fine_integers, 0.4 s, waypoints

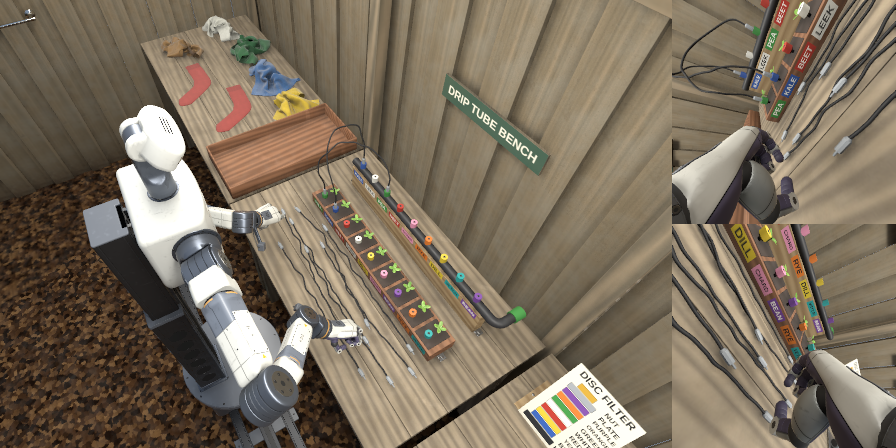R 367 -432 894, 8 -47 -88, 100 7 5, 11, tips 17 28 106, 17 65 108, 6 44 74, -10 40 66, -21 39 60. L 337 138 893, 3 46 -89, -100 -5 -6, 12, tips 18 -28 106, 17 -66 107, 6 -44 74, -10 -41 66, -22 -39 60. Base. Camera 93 -863 2204, 28 53 -80, 88 -48 -1
36651,-43174,89359,18716,19743,-4118,1144,1737,2821,10644,1749,6546,10806,612,4384,7411,-991,4029,6601,-2143,3912,5971,33730,13807,89275,-19975,18729,4327,1171,1773,-2813,10605,1750,-6611,10746,628,-4358,7400,-1027,-4055,6582,-2171,-3883,5977,0,0,0

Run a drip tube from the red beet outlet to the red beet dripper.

36712,-43350,89216,18737,19767,-4099,1176,1768,2790,10708,1744,6511,10801,609,4398,7436,-993,4027,6609,-2131,3861,5953,33806,13641,89272,-19954,18708,4372,1209,1793,-2788,10648,1749,-6649,10726,627,-4367,7420,-1043,-4065,6513,-2141,-3885,5993,126,-7147,-12
